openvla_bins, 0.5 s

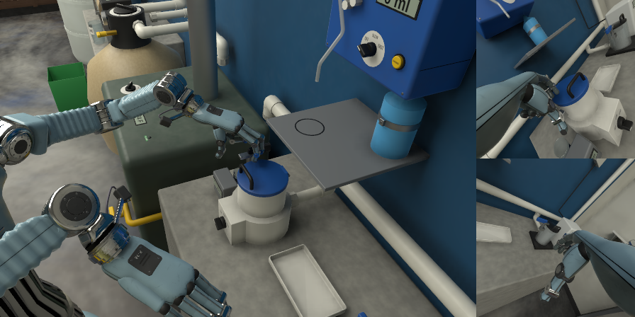R -85 246 607, -1 77 64, 93 25 -29, 108, tips 16 23 126, 25 155 127, 7 155 127, -11 156 122, -28 156 103. L -4 -11 994, 10 82 57, -97 -5 24, 85, tips 16 -38 127, 26 -140 128, 7 -140 127, -9 -63 72, -21 -61 62. Camera 838, 0 -77 -64

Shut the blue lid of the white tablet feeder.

128 128 128 128 128 128 255 128 128 128 128 128 128 128 128 128 128 128 128 128 128 128 92 76 109 128 128 128 201 128 128 128 128 128 128 128 128 128 128 128 128 128 128 128
